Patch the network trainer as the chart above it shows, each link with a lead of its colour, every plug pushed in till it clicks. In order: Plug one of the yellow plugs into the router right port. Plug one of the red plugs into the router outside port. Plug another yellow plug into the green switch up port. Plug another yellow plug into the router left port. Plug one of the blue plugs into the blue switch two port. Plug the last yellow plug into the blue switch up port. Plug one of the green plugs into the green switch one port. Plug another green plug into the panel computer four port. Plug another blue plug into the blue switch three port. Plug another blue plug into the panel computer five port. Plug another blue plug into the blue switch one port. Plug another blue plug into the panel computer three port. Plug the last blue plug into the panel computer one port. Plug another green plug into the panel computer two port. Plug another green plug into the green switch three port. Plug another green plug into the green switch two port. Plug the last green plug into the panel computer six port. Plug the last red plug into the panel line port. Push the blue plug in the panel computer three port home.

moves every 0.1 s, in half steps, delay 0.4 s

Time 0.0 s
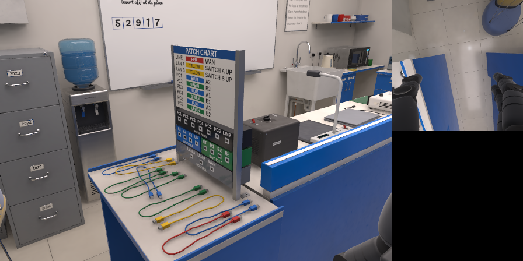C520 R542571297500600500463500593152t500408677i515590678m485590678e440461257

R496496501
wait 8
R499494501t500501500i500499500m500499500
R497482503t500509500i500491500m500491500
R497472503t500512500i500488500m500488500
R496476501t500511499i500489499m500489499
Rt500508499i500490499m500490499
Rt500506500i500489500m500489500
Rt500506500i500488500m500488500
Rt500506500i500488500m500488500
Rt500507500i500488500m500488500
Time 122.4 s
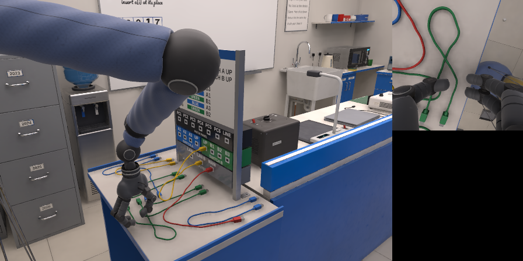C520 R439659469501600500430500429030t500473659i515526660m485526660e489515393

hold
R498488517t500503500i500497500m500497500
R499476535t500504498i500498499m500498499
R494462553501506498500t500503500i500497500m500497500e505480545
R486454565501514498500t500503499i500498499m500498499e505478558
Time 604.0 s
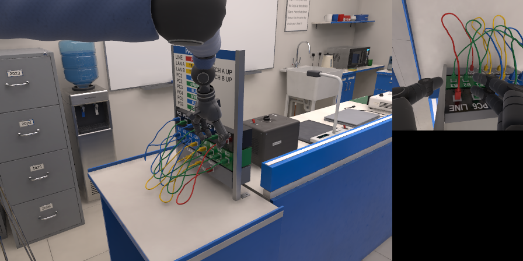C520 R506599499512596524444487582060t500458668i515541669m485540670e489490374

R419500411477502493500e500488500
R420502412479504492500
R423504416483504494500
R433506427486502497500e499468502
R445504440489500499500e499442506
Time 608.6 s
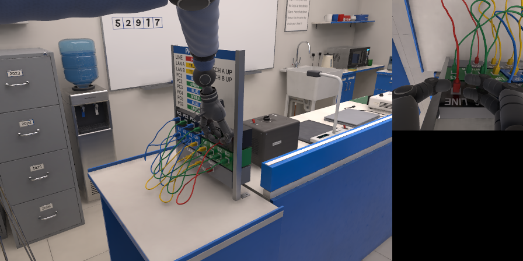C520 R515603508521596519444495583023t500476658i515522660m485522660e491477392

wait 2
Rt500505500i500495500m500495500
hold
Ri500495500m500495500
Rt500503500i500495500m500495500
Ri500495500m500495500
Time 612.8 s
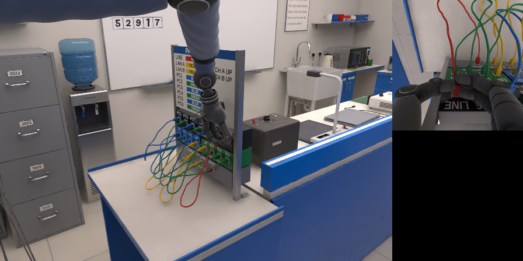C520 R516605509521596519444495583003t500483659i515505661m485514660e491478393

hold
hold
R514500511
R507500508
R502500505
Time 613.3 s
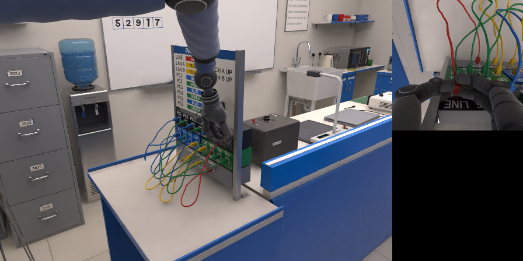C520 R516605509521596519444496583003t500483659i515504660m485514660e492479394

R496500503
R496500503
hold
hold
R496496500500500500500
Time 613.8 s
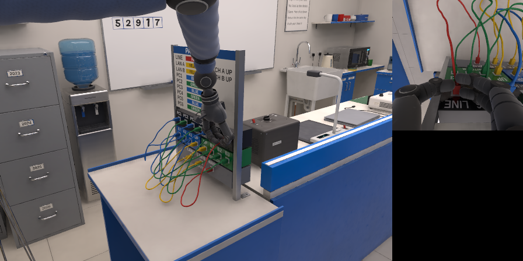C520 R516605509521596519444496583003t500483659i515504660m485514660e492479394

hold
R496496500
hold
hold
hold
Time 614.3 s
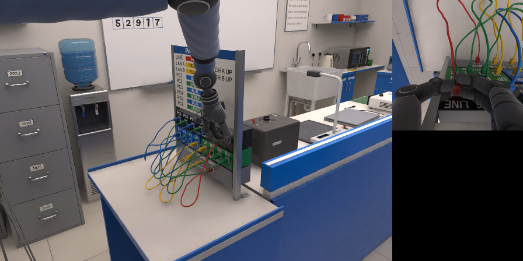C520 R516605509521596520444495583003t500483659i515505661m485514660e492479393

hold
Rt500523485i500482488m500481490
Rt500522485i500483488m500482490
Rt500515490i500492492m500488493
Rt500501497i500507497m500500497
Rt500493499i500514499m500508500
Rt500492499i500516499m500509500
Rt500492500i500513501
R498496499t500497500i500506500m500503500
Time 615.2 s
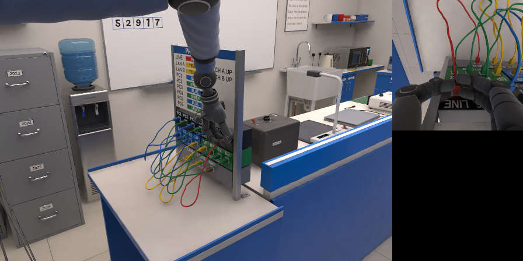C520 R516605509521596520444495583004t500483660i515506661m485514660e491479392

Ri500501500
Rt500501500
hold
hold
R493496501
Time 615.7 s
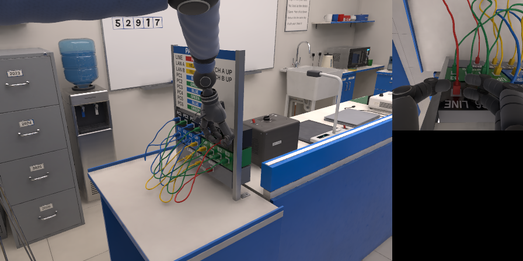C520 R516605509521596519444495583025t500475658i515523660m485523660e491479392

R487494500
R472484498
R457474501
R440466518
R427464540e501484543
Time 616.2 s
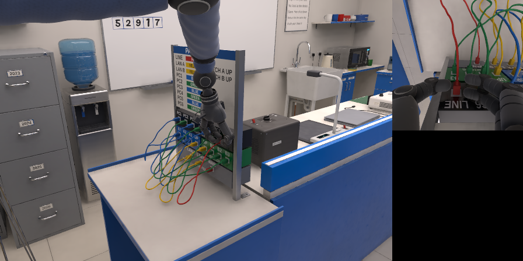C520 R515605509521596519444495583024t500476658i515523660m485523660e491479392

R423468562e502482565
R423474580e501490585
R427480591e498496595
R433486596e494496604
R441490598499498502500e490504607
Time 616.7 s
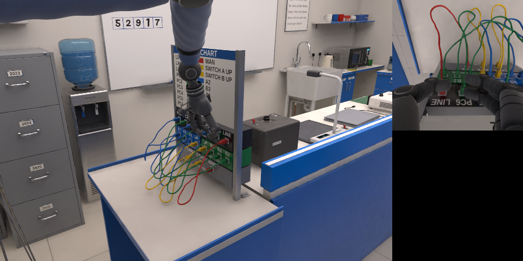C520 R501598514521596520444495583024t500476658i515522660m485523660e491476395

R447496599e486506607
R458504591
R473506578
R487510558
R497512538
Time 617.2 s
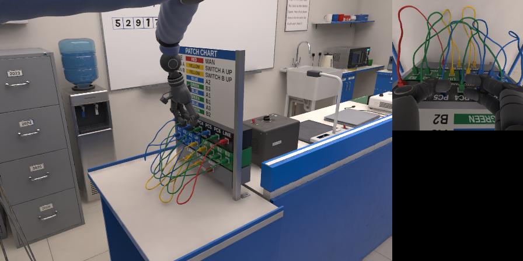C520 R484594539520596519444496583024t500476658i515522660m485523660e490473421

R501510521
R502504510
R498502504
hold
hold
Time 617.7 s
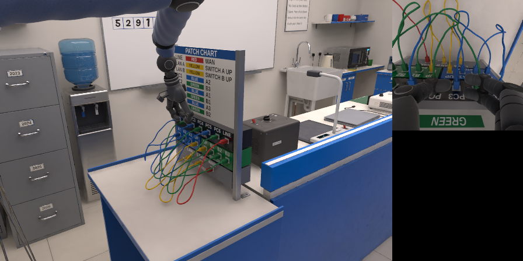C520 R480598555520596519444496583024t500476658i515522660m485523660e487476440

hold
R499500502
R503506504
R505512504
R506516505
R505518504
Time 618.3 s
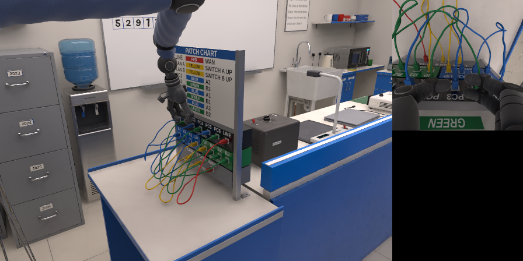C520 R480598556520596519444495583024t500476658i515522660m485523660e486477441

R504518502499502497500e497508510
R502514501e497506510
R499508502
R497504501
R497502501
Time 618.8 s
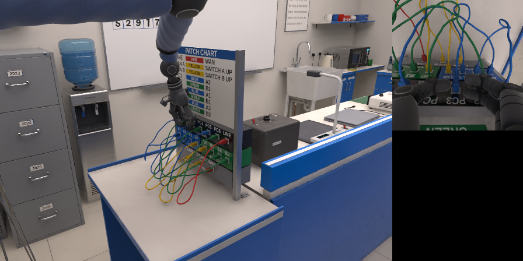C520 R483603557520596519444495583024t500476658i515522660m485523660e486480442

Rt500500501
hold
R500500500
hold
Rt500504500i500496500m500496500
